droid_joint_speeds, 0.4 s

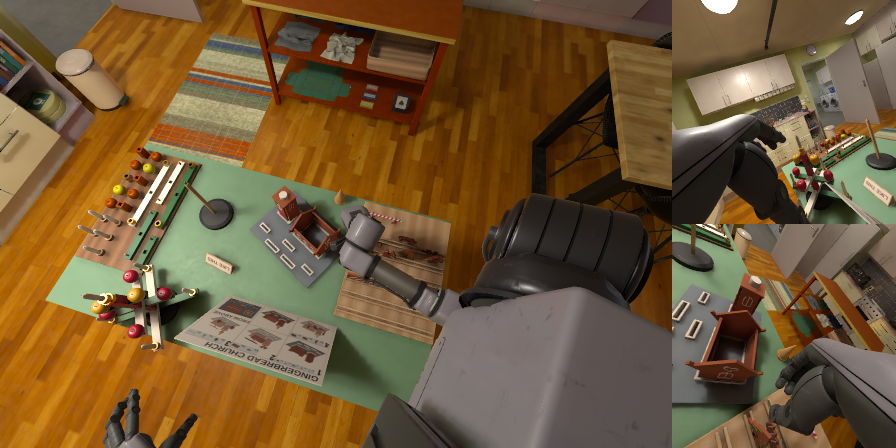R joints -23 -2 110 -25 -69 44, 299 -322 180, -16 4 -99, 74 -66 -15, 21, tips 15 29 124, 22 64 125, 5 65 125, -11 40 66, -27 38 60. L joints -29 6 140 13 -43 10, 394 238 394, 50 -28 -82, -87 -9 -49, 96, tips 15 12 123, 26 -105 124, 5 -106 125, -16 -106 122, -40 -102 103. Torso joints 714. Base. Head -59 69. Camera 189 -48 1001, 19 -31 -93, -85 -52 0

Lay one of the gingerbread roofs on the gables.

[0.00, -0.01, 0.00, -0.01, 0.00, 0.00, 0.78, 0.000, 0.000, 0.000, 0.000, 0.000, 0.000, 0.000, 0.000, 0.000, 0.000, 0.000, 0.000, 0.000, 0.000, 0.000, 0.00, 0.03, 0.00, -0.01, 0.01, 0.03, 0.00, 0.000, 0.000, 0.000, 0.000, 0.000, 0.000, 0.000, 0.000, 0.000, 0.000, 0.000, 0.000, 0.000, 0.000, 0.000, 0.000, 0.001, 0.057, -0.118, 0.00, 0.00]
